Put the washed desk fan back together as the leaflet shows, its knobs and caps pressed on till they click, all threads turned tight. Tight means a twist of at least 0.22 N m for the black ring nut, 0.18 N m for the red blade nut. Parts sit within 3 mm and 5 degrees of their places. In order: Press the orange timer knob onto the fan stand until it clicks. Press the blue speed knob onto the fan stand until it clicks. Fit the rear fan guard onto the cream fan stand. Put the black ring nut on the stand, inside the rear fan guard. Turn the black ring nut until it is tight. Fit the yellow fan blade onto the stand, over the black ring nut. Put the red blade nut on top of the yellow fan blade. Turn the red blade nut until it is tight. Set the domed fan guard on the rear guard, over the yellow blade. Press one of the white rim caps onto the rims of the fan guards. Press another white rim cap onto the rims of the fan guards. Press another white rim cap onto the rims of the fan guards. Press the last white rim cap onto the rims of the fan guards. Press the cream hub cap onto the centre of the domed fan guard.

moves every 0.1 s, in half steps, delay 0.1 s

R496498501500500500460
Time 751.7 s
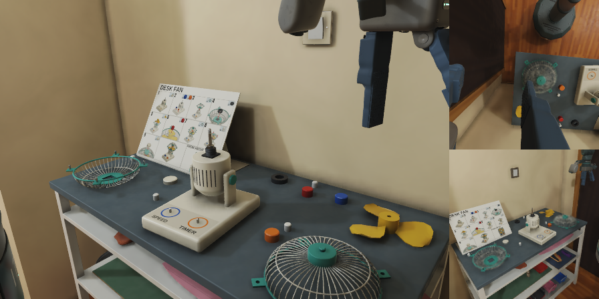C519 R547529356501600500440500580090e468414336

R490508516500494500460
R481524538500486500460
R470542564500478500477
R462556580500472500500
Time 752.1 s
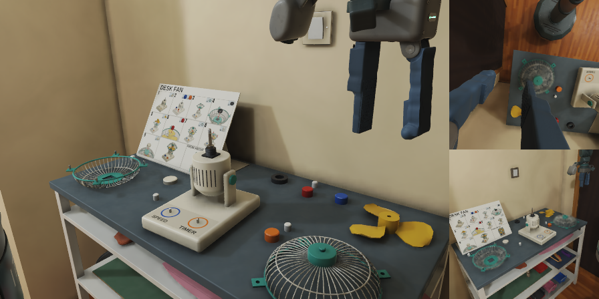C519 R544535363500600500433500574046e469416340

R458566589500468500500
R458566591501468498500
R458566591503468499500
R457568589502468501500
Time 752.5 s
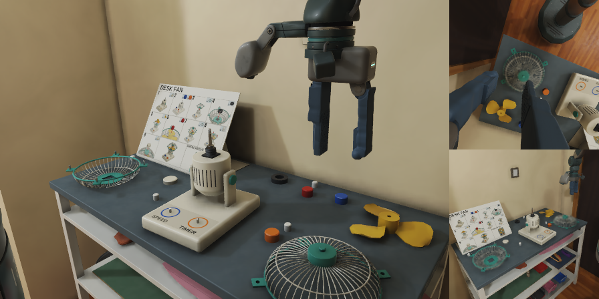C519 R535550383501600500417501556046e471422352

R459572587500468500500
R459572587500470500500
R460574586502470501500
R462578580502470501500
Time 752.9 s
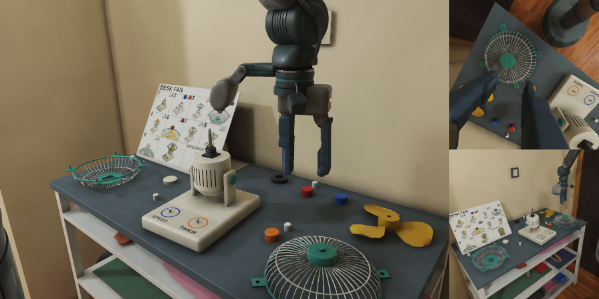C519 R527566403500600499406500534046e473433366

R466586575503474499500
R468590569503476499500
R471596558502478501500
R477602547502482501500
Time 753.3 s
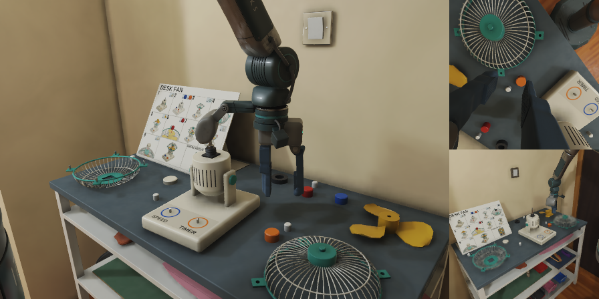C519 R520587418500600499401500516046e474449379

R484598533503488499500
R492582516503494499500
R496552505
hold
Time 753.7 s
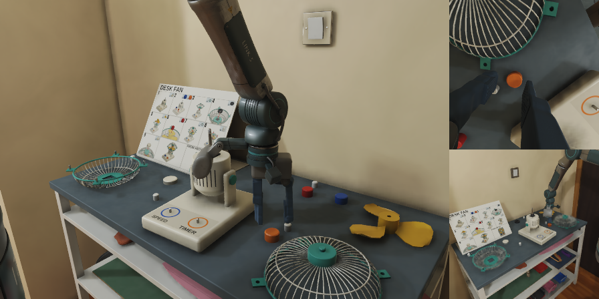C519 R518605424500600500400500510046e476464385

R499500497
hold
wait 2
R499496497
R499494496
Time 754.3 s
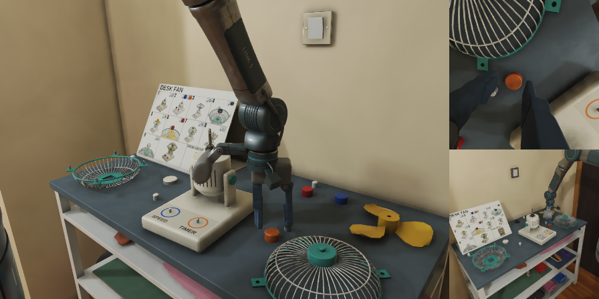C519 R518605424500600500400500510046e476464385

hold
R499496497
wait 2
R499502502
R501510503
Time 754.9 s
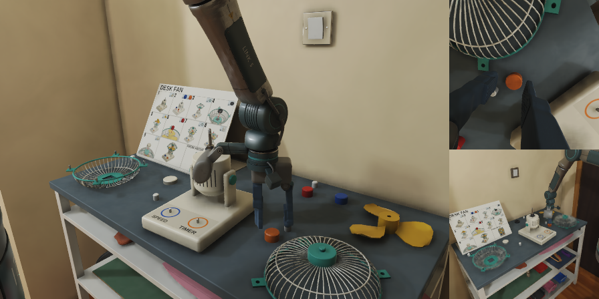C519 R518605423500600500401500510046e476464385

R499520502
R500526500
R499528497
R499526497
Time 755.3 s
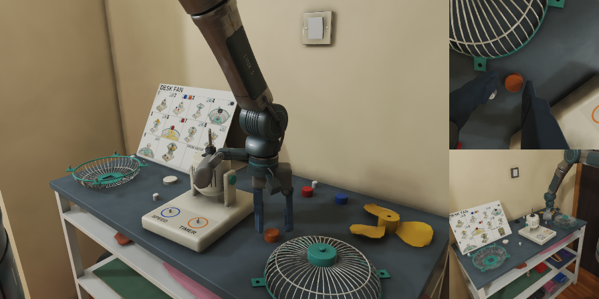C519 R518610424500600500400500510046e477470386

R500514500
hold
hold
R499496497
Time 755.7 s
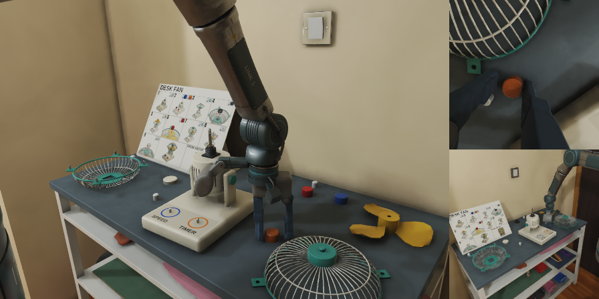C519 R518613424500600500400500510046e477471386

R499496497500500500460
R499498497500500500460
R499498497500500500460
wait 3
R498496499500500500466
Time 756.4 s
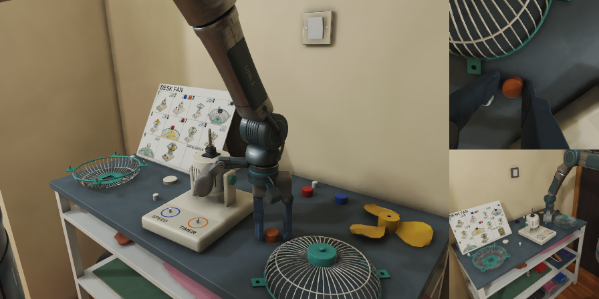C519 R518613424500600500400500510033e477471386

hold
R498492499
R497470497
R491442497
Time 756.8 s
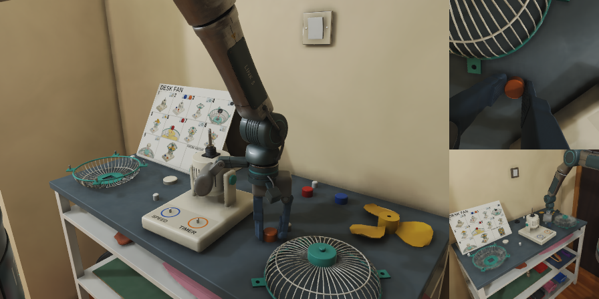C519 R518612424500600500400500510032e477469386

R465428496500502500500
R434428494500504500500
R407438493500506500500
R389450497499510502500
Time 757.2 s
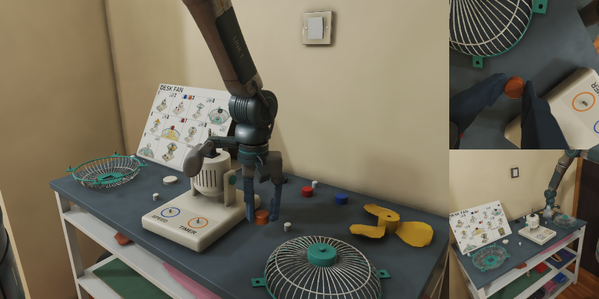C519 R508598423501600501401501512032e469451386

R378470509499514502500
R380488518499518502500
R406506520499516502500
R439512517499512502500
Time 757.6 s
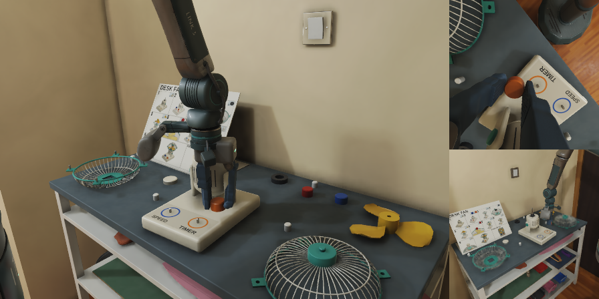C519 R483593426501600500403501523032e456444392

R467512510
R486504504502502501500
hold
R499496497
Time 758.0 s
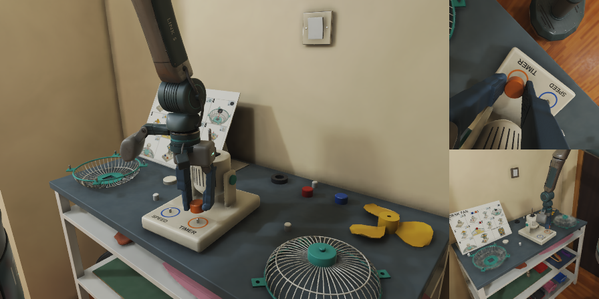C519 R477595428500600500404500527032e454445394

hold
hold
R497506501499500502500
R497516503501500504500
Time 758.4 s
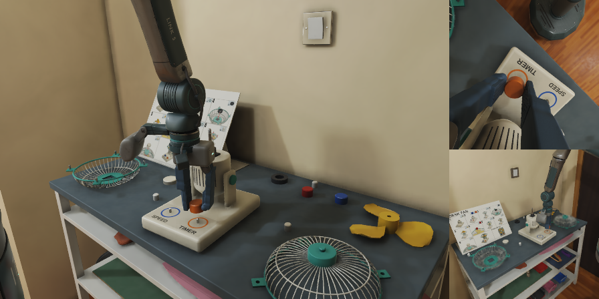C519 R476596428499600500404499528032e454445395

R497524501
R499524497
R499520497
R499518496
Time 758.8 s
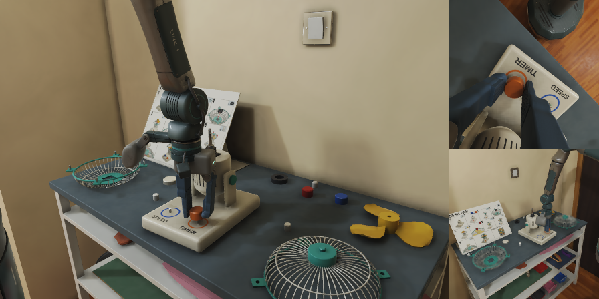C519 R476601429498600500404498527032e456450396

R499520497
R499522497
R499520497
R499526497
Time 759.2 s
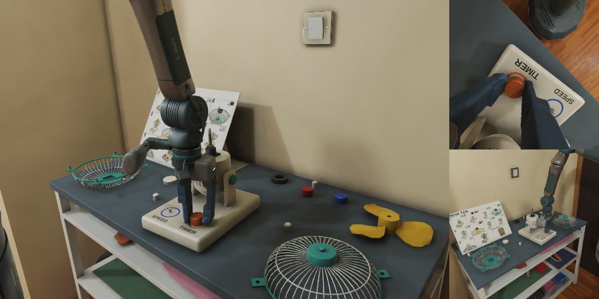C519 R476604429499600501404499528032e456453397

R499530497
hold
R499520497501500504500
R496510499
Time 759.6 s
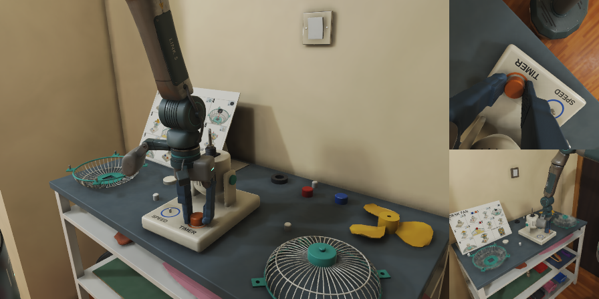C519 R476604429500600501404500527032e456453398

R496502499
R499492497
hold
R499490497
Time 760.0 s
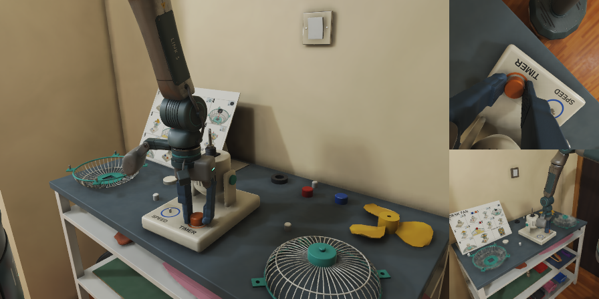C519 R476604429499600500404499528032e456452397

hold
hold
R498492499502500501514
hold
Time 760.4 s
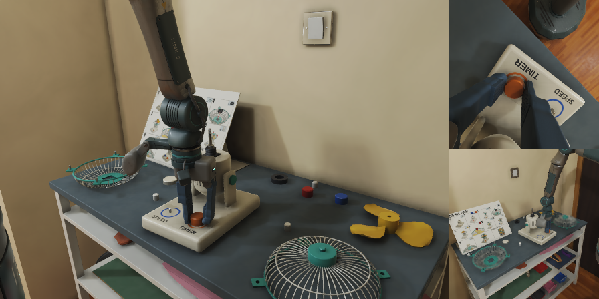C519 R476604429499600500404499527032e456452397

hold
hold
hold
R499498496
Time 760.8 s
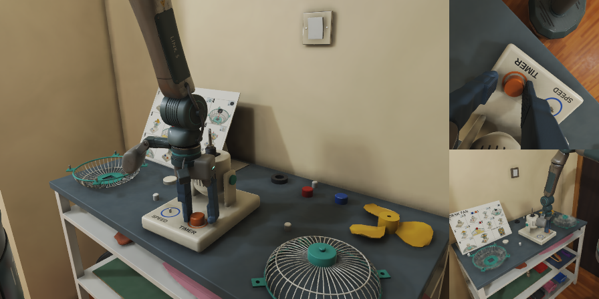C519 R476603429498600501404498527046e456452397

R499484497
R496462499
R509446499
R530444498
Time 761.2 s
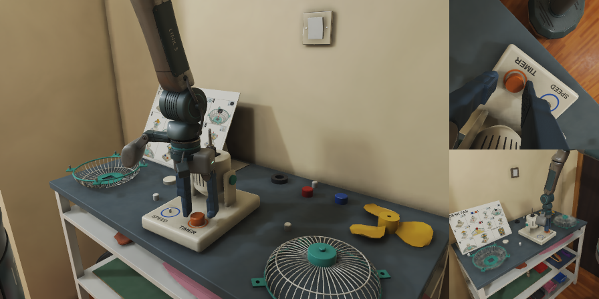C519 R477597429499600501404498527046e455446395

R560448498
R587452494
R603460491498502499500
R610472487
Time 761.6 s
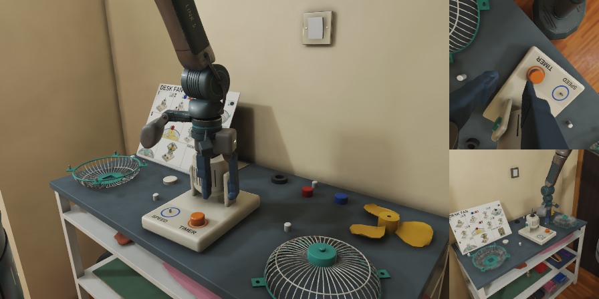C519 R494587428498600501404498528046e461443388

R612484488
R613494491
R609500504501502496500
R600506522
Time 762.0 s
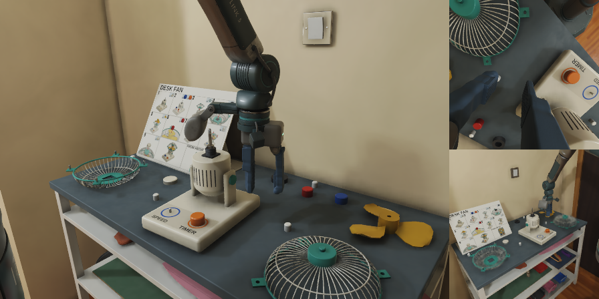C519 R519585427499600500404498529046e472451383

R579506534499502497500
R553504535499502497500
R526502528
R506498513
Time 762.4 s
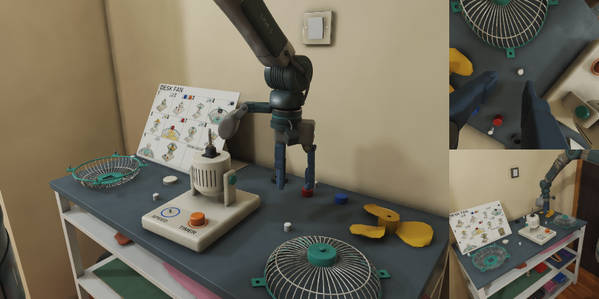C519 R532587434499600500405499530046e476463384

R499496502
hold
hold
B503500500
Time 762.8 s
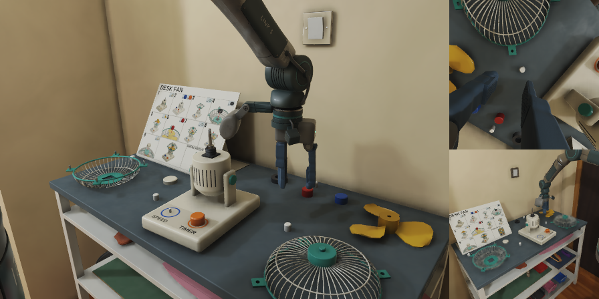C519 R532586435500600500405500530046e476463385

B511500500
B523501500
B534501500
B543501500
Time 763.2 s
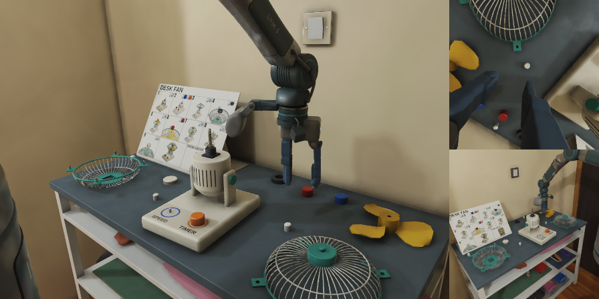C519 R539586440500600500405500530046e484464390

B549501500
B551502500
B549502500
B544501500
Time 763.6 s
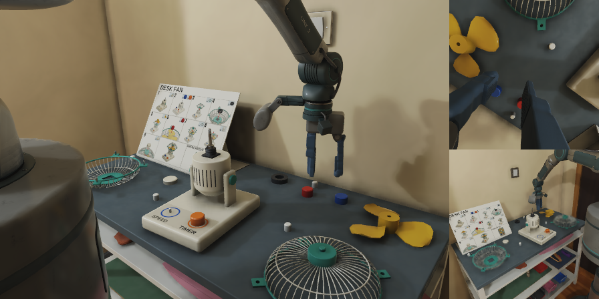C519 R557587454500600500405500530046e500463403

B537501500
B527501500
B515500500
hold
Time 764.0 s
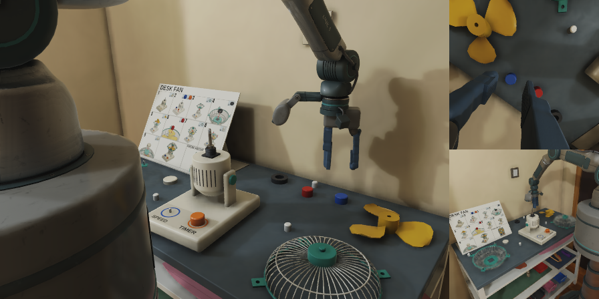C519 R566587462500600500405500530046e510462411

hold
hold
hold
hold
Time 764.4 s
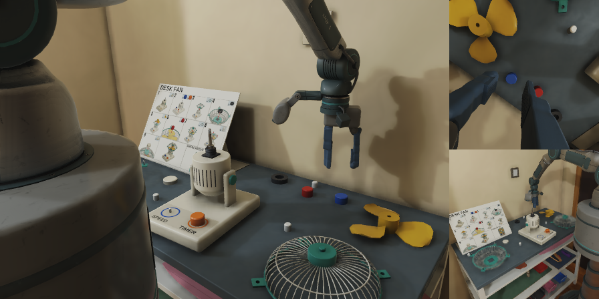C519 R566586461500600500405500530046e510463411

hold
hold
R505514504
R512536513
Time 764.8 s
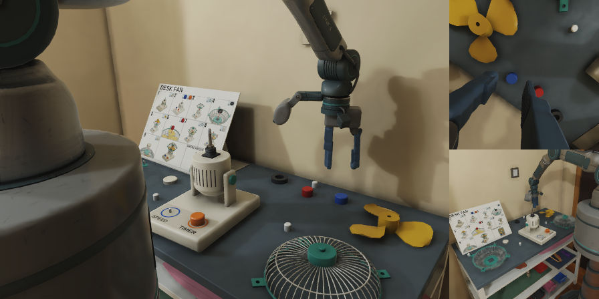C519 R567588462500600500405500530046e510465411

R517560519
R518568521
R512562513
R505546504
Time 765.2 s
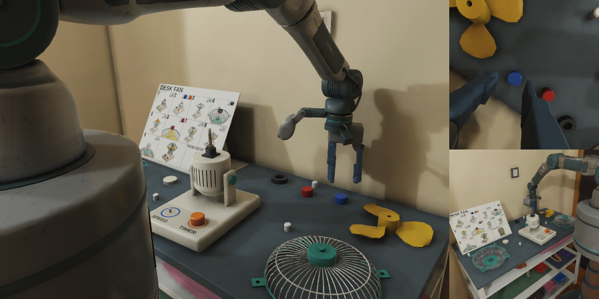C519 R570602466499600499405500530046e512483413

R500524500
hold
hold
hold
hold
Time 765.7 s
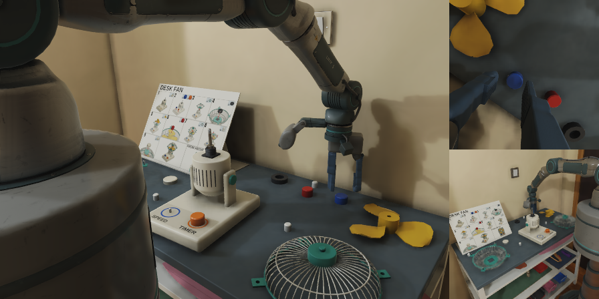C519 R571605466500600500405500530046e513486414

R501516498
R501534498
R499538497
R499526497
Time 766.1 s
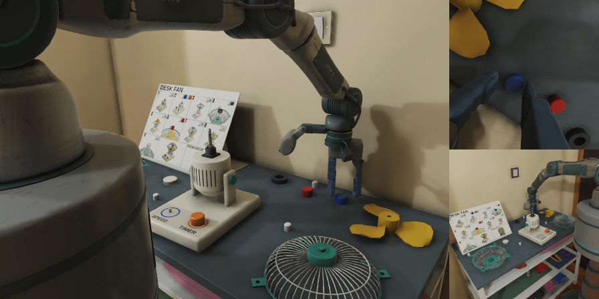C519 R571611466500600500405500530046e513493414

R497512497
hold
hold
hold
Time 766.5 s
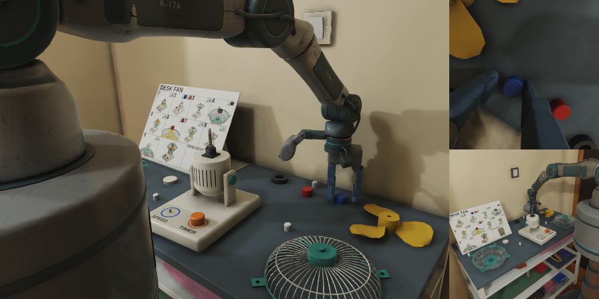C519 R571613466500600500405500530046e513494413

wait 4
R497496497
hold
hold
hold
R499496497500500500460
R499496497500500500460
R497496497500500500460
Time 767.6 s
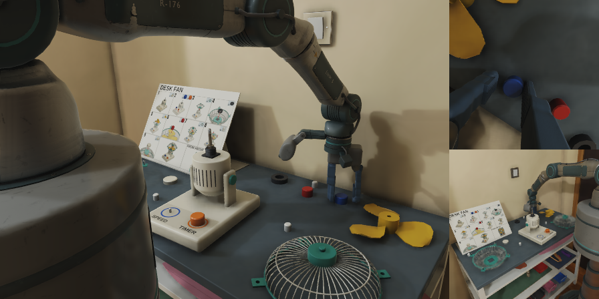C519 R571613466500600500405500530046e513494414

R497496497500500500460
R498496499500500500490
R498498499500500500490
R497482497501500498490
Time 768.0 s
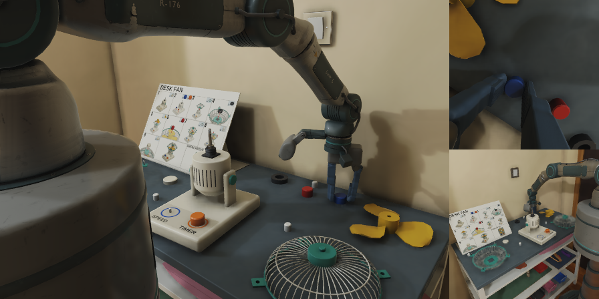C519 R571613466500600500405500530032e513495414

R496454494
R486426487
R466410471499500502500
R446406456
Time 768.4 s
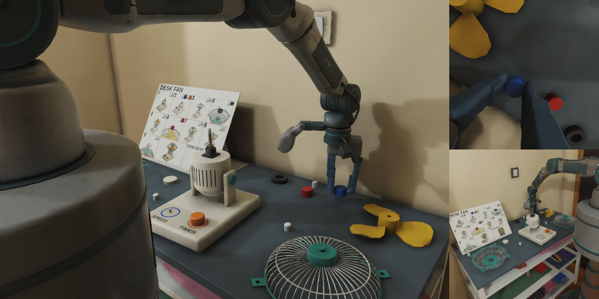C519 R569602465501600500405501530032e512475413

R432412445
R422422437
R417432435
R411442433499502502500
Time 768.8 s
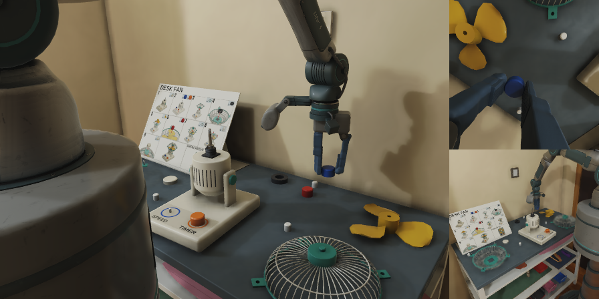C519 R554584453501600501405501530032e505447408

R404450435
R399460437497502501500
R393470442497502503500
R388482451499504504500
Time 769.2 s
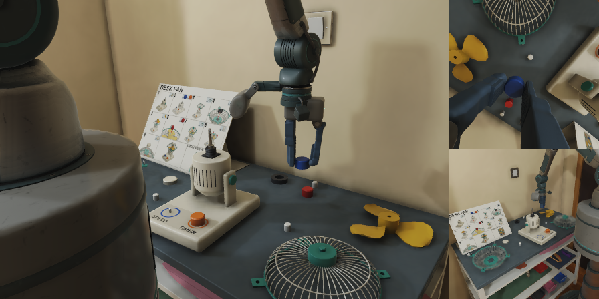C519 R533575439501600501405501531032e494429402

R384492457499504502500
R380502467
R378510479499502502500
R378518492499504502500
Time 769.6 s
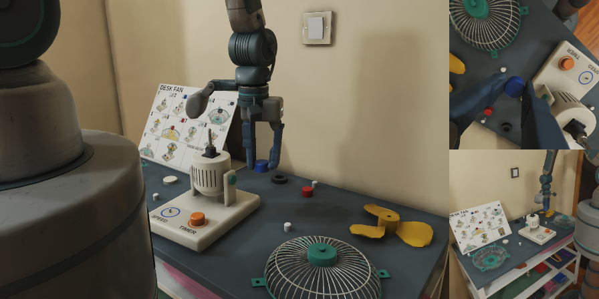C519 R508574431501600501406501533032e483422404

R380526503499504502500
R383532512499504502500
R387538520499506502500
R391544528
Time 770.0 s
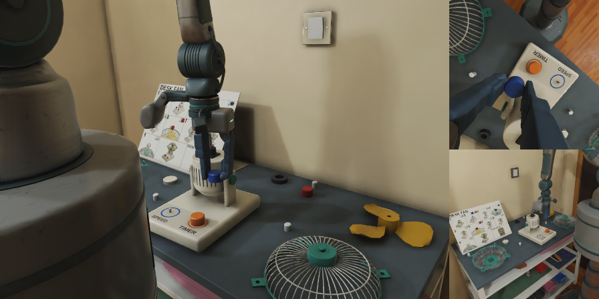C519 R482581433501600500407501537032e470425416

R396548536502504501500
R414548536502504501500
R440546528
R466534520500502500500
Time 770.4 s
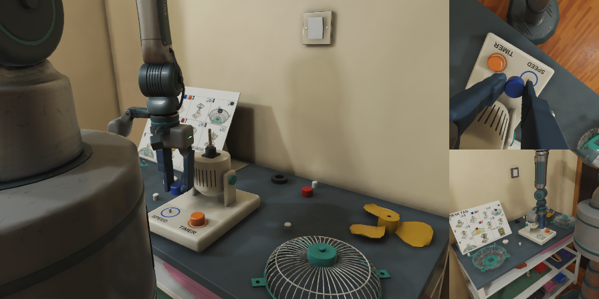C519 R461591440500600500408500539032e457434428

R484516509
R495504502
R498500499
hold
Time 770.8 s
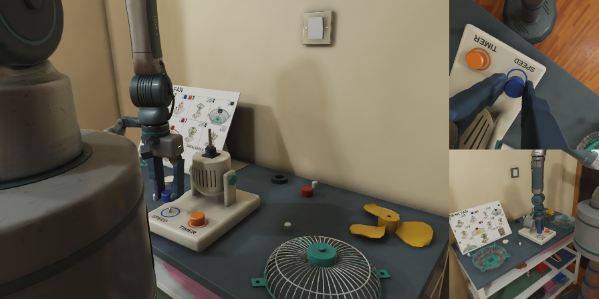C519 R458595442500600500408500540032e455437430

hold
hold
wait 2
R501498496
hold
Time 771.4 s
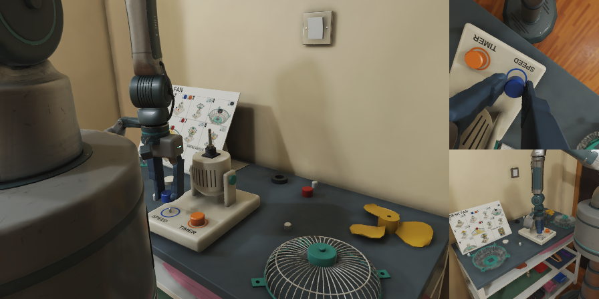C519 R458595443500600500408500540032e455437430

hold
hold
R499502497
R501504498502500501500
R501502498
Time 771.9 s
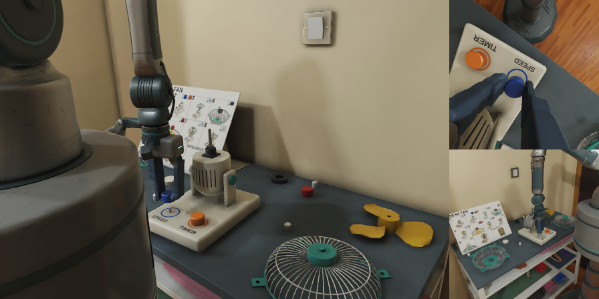C519 R458596442500600500408500540032e456438430

hold
hold
R499482497
R499468497
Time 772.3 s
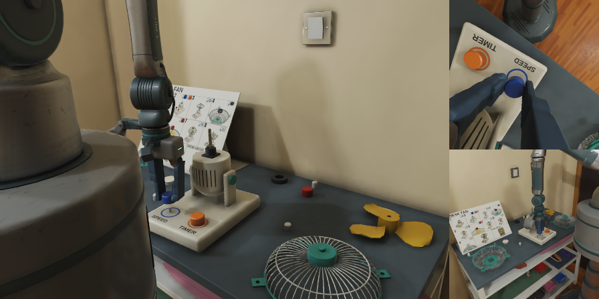C519 R458596442500600500408500540032e456437430

R499462497
R501464498
R501476498
hold
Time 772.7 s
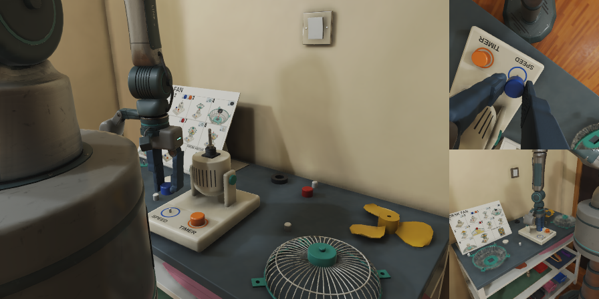C519 R458589443500600500408499540032e455431426

hold
R501534498
R501566498
R500562500
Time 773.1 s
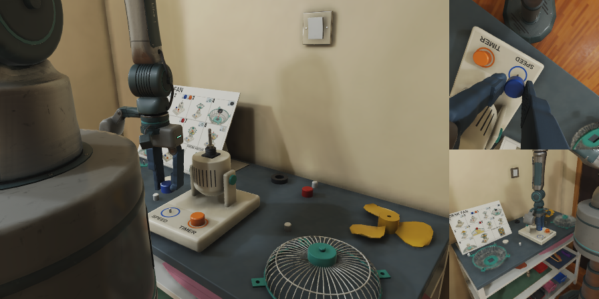C519 R458594442500600500408500540032e456438430

R499536497
R499520496
R499518496
R499518497
